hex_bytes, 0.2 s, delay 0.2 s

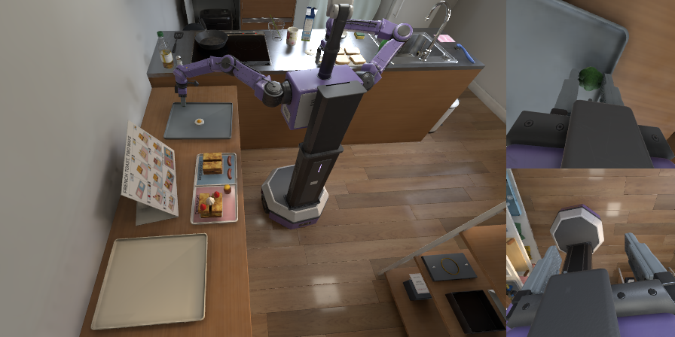R 456 766 1403, 0 100 0, 97 0 25, 94. L -435 1002 1283, -14 99 -2, -18 0 98, 33. Base. Camera 1044, 2 80 60, 100 -2 0

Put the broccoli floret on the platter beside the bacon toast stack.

8008008008008008000007BE5EB74D82B8066C4AAB800800800
